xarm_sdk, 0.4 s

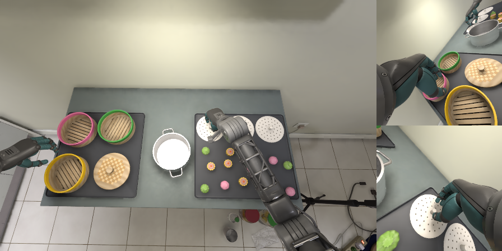R 516 -105 56, 0 0 -100, 94 34 0, 29, tips 15 24 124, 24 68 125, 6 69 126, -10 40 66. L 346 495 186, 10 -8 -99, -82 56 -13, 33, tips 15 -23 124, 21 -71 126, 4 -71 125, -12 -72 122. Base. Head 0 69. Camera 216 0 817, 36 0 -93, 0 -100 0
right.set_servo_cartesian([515.8, -104.8, 56.5, 179.8, 0.1, 109.7])
right.set_gripper_position(258)
right.move_thumb(15.1, 24.5, 124.4)
right.move_index(23.8, 68.4, 125.1)
right.move_middle(6.1, 68.8, 125.6)
right.move_ring(-9.7, 39.9, 66.1)
left.set_servo_cartesian([346.4, 494.7, 186.0, -172.6, -0.5, -124.1])
left.set_gripper_position(296)
left.move_thumb(15.3, -22.6, 124.5)
left.move_index(20.9, -71.0, 125.6)
left.move_middle(4.1, -71.2, 125.3)
left.move_ring(-12.4, -71.9, 121.7)
base.move(0.0, 0.0, 0.0)
head.move(0.0, 68.8)

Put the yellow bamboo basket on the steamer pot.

right.set_servo_cartesian([515.7, -105.0, 56.8, 179.7, 0.1, 109.7])
right.move_thumb(15.2, 24.4, 123.7)
right.move_index(23.8, 68.6, 125.2)
right.move_middle(6.9, 68.6, 124.9)
right.move_ring(-9.7, 39.9, 65.5)
left.set_servo_cartesian([265.8, 537.2, 134.0, -171.6, 0.1, -129.5])
left.set_gripper_position(294)
left.move_index(20.9, -70.9, 125.6)
left.move_middle(4.1, -71.1, 125.4)
left.move_ring(-12.4, -72.3, 121.7)
